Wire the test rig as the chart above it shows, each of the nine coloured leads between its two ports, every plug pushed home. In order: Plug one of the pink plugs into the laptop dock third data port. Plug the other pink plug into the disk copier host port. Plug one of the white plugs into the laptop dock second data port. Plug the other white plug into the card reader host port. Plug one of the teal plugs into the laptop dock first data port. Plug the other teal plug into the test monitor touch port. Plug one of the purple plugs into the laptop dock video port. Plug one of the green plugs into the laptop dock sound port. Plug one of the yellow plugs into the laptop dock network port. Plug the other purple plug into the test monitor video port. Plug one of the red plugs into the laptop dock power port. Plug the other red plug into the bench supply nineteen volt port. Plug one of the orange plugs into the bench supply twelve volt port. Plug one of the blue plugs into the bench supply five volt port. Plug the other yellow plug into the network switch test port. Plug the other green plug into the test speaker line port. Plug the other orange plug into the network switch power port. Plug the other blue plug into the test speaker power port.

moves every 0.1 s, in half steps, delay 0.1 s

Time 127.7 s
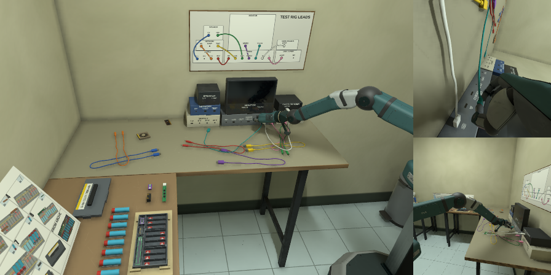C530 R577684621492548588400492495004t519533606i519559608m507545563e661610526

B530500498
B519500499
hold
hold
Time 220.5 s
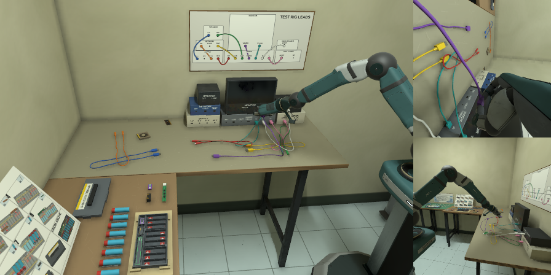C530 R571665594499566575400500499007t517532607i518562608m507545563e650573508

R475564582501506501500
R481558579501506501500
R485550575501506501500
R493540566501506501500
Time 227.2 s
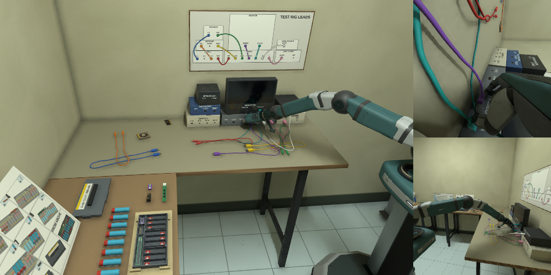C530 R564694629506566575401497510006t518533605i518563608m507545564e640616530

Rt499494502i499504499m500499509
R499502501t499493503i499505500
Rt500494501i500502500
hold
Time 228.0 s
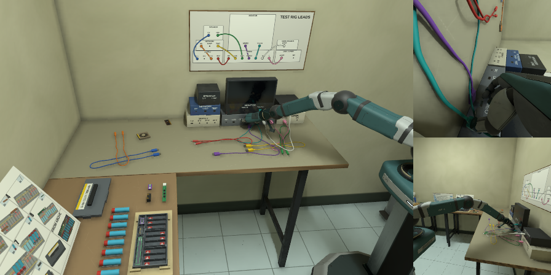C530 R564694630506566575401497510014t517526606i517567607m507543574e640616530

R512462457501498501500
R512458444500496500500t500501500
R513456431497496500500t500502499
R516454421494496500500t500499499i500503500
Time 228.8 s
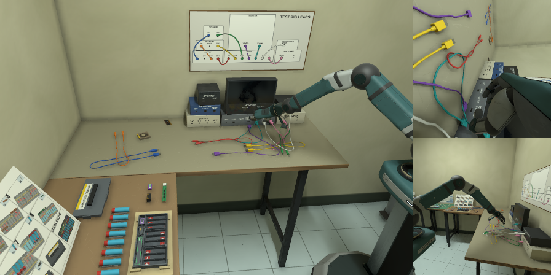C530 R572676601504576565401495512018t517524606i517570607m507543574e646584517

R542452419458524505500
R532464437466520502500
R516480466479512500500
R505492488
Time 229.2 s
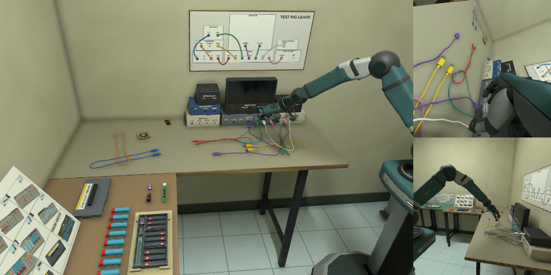C530 R580668585509590543404497528018t517524606i517570607m507543574e654570507

hold
hold
hold
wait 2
R501498501
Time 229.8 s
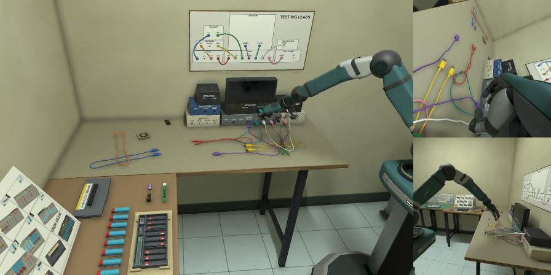C530 R580668585510591541404498529018t517524606i517570607m507543574e654569506

hold
hold
hold
R478504518496508507500t498490504i498512505
R457510539490518515500t498485512i498515513
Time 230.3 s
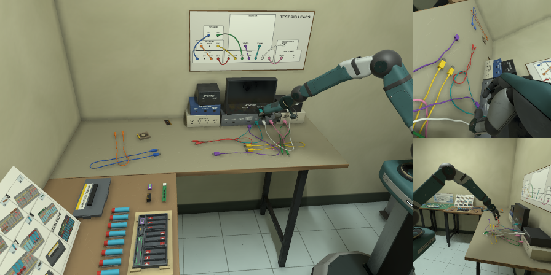C530 R580667585510591541404498529018t517524606i517570607m507543574e654569506

R434516562484526521500t498484514
R424518571483530525500t498490510
R417518576482532527500t499496504i500503503
R417520576482532529500i500502501
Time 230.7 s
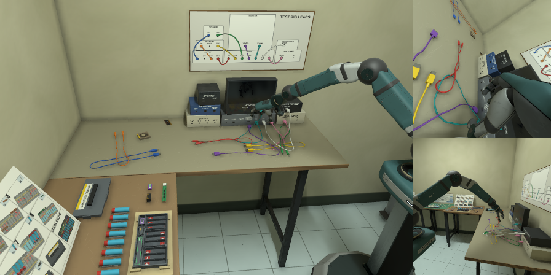C530 R568670596504595531411489545043t515507620i515586620m507543574e647580514

R418526577482532529500
R424534571483528528500t501500500
R442552553490520520500
R461568532495512512500
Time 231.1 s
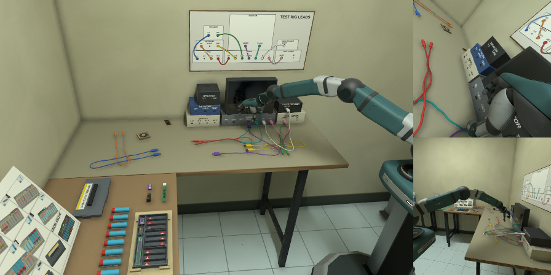C530 R552676611491598518427482565044t515507621i515587621m507543574e638605524

R477572517499504507500
R485572511
R492556506
R499540501
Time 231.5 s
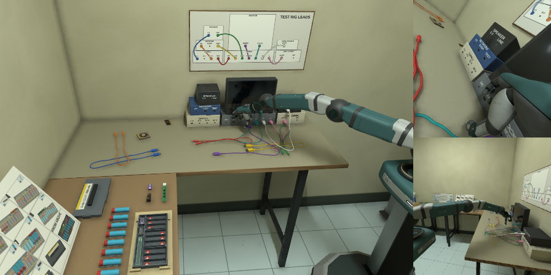C530 R546690615487598516431480570044t515506621i515588621m507543574e635627527

R506520490
R516512476
R521504468
R525504463t500498500
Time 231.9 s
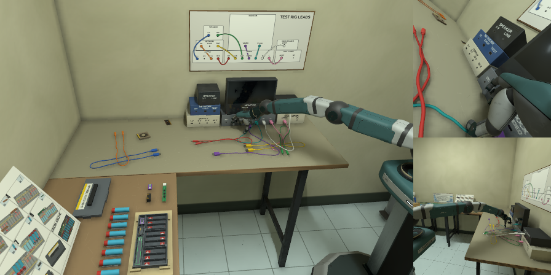C530 R547695614486598516431479569043t515508621i515588621m507543574e635624527

R525502463
R526502462499498499500t500495500
R525502463
R525502463t500494500
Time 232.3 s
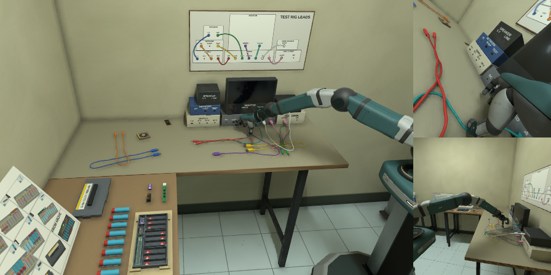C530 R552695606486598516431479569042t515509621i515587621m507543574e637610524

R525502463t498495500
R525500466500498500500
R516484479t499495500
R506460490
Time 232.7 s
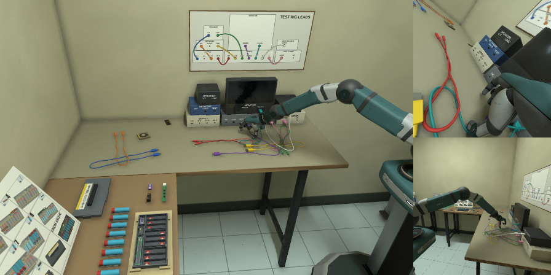C530 R557695599486598516430479568044t513506621i515588621m507543574e638600522

R501426496t502499500
R501404499t502502500
R503406497t502503500
R503424497
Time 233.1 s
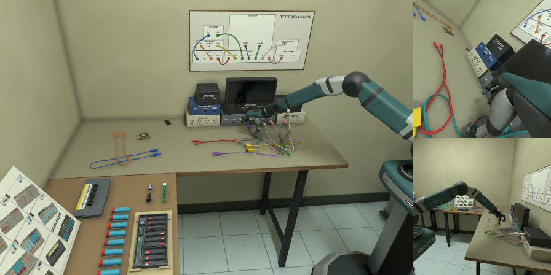C530 R558682597486598516430479568047t515504621i515587621m507543574e641591519

R501456499
R500482500
hold
hold
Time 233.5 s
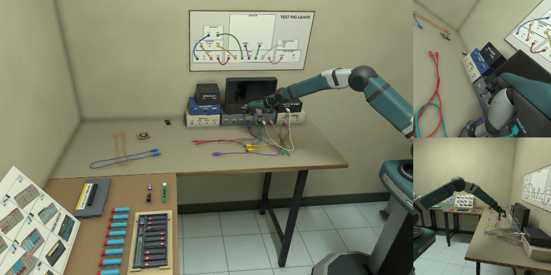C530 R558672597486598516430479568045t516506621i515588621m507543574e644586516

R501514517508490488500t500502497i500496494
R501534535516478476500t500511489i501488486
R502556555525464463500t501512486i501489487
R504566562530456457500t501510489i501490492
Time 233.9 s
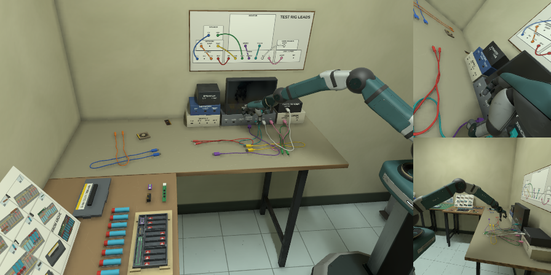C530 R558675601493598520423482562038t516510617i516582615m507543574e642590518

R508570558526460462500t501508494i501491498
R510572546520470472500t501510498i501488500
R513570530510484485500t501510500i501490501
R514564518504496496500i501495500
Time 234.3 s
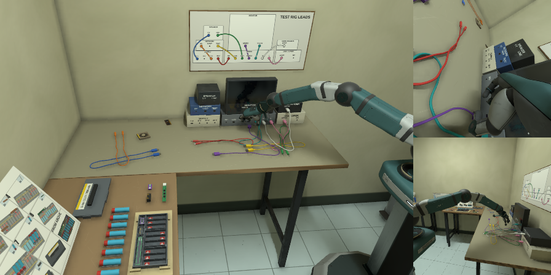C530 R560689613511592537407496537019t517522606i517568608m507543574e639607526

R509550508t500505500i500497500
R503538503t500498500
R500520500t500497499i501495498m500500499
Rt501502500i501495500m499500500
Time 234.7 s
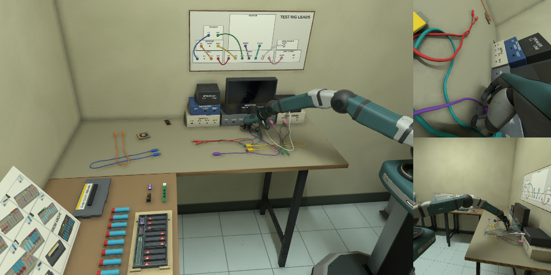C530 R562700615512591539406498535008t517530606i518562608m507543574e638615528

Rt500503500
Rt500504500i500496501m500500501
Rt500504500i500495500
Rt500504500
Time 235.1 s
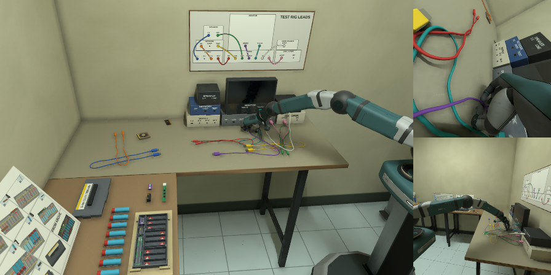C530 R562700615512591539406497535005t517531606i519558608m506543574e638616528

Rt500504500i501495500
Rt500504500i501495500
Rt500504500
Ri500495499
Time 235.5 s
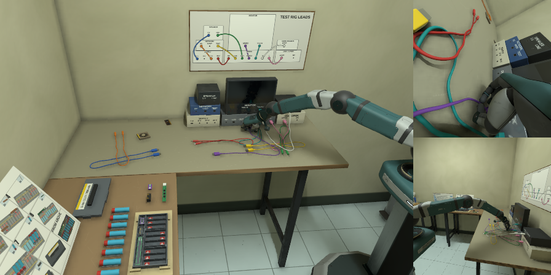C530 R562700615512591539406497535000t518535606i519553608m506543574e638615528

Rt500503500
Rt500505499
Ri501496498
Rt500502499i500498499
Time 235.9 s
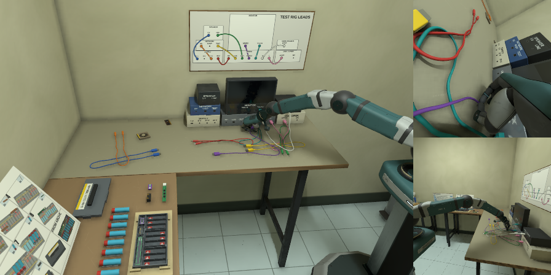C530 R562700615512591539406497535000t518537607i519551608m506543574e638615528

Rt500505497i501495497m500500498
Rt501508495i502492495m500500497
Rt501510494i502491494m500500497
Rm500500497
Rm500500497
Rm500500497
Rm500500497
Rm500500497
R500502497m500500497
R494500489500498500500m500500497
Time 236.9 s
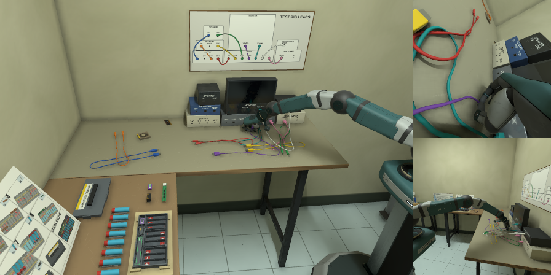C530 R562700615512591539406497535000t518538607i519551608m507544567e638615528

R486496480500496500500m500500497
R478494473500494500500m500501498
R474496469500494500500t501508495i502492495m500501498
R470500468500494500500t500505497i501494497
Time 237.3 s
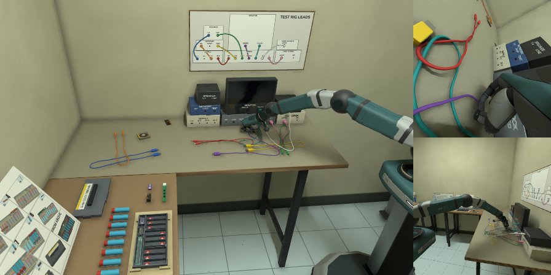C530 R560700612511591539406497533000t518538607i519551608m507544564e637614526

R468502467500494500500i501495497
R468502467500492500500
R471502469500494500500t500505497m500500501
R480500480500496500500t500501498i500500498m500500502
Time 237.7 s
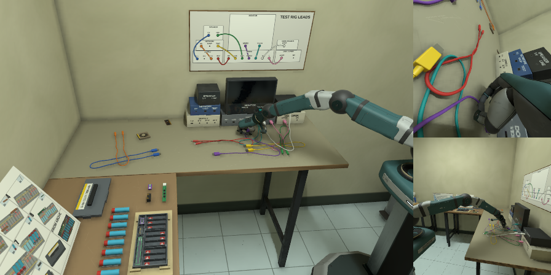C530 R553700605509591540404497528000t518538607i519551608m507545563e634613524

R491500492t500495500i499509499m500499507
Rt499490500i498515500m499499509
Rt500489501i498514501
Rt500493500i499508500m500500505
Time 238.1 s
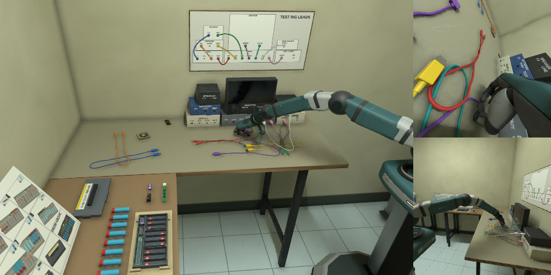C530 R551700603509591540404497527002t517534606i518558607m507543569e633614523

hold
Rm500500502
R500498500
R500488500
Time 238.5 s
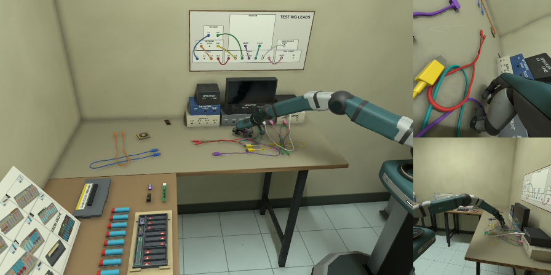C530 R551700603509591540404497527013t518527606i517566607m506543574e633614523

R500476500
R500468500
R502468504t499497500i499503500
R509466524500504500500
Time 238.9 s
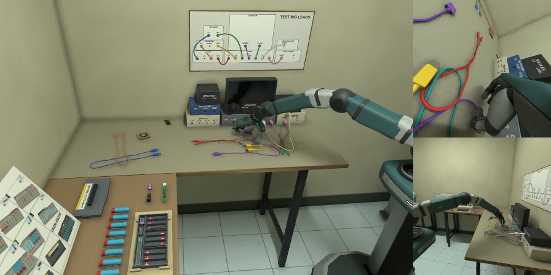C530 R551695603509591540404497527013t518527606i517567607m506543574e634611522

R514464547500506500500
R518462558500508500500i500501500
R516466557500508500500
R512478538
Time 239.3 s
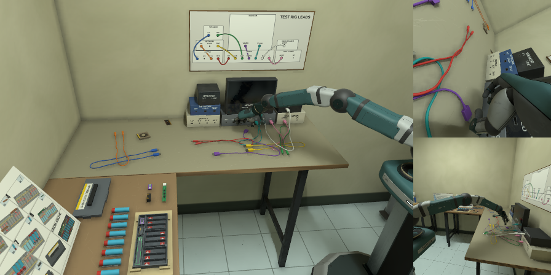C530 R553688612510591539405497531017t517524606i517570608m506543574e636612524

hold
hold
hold
R504518498492508503500t500502500i500498500m500500499
R508540494486516507500t501504499i501496499m500500497
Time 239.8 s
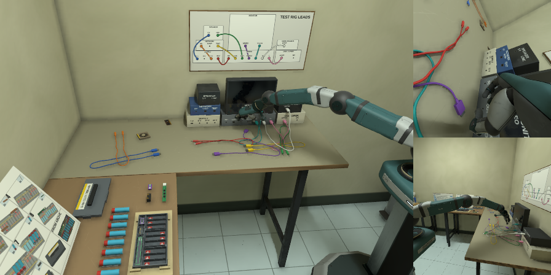C530 R555686615511591539405497532017t517524606i517570608m506543574e636615526

R509556490481522510500t500502500i500499500m500500499
R509560490479522508500t500499500m500500501
R505550494488516505500t500498500
R503538497t500499500
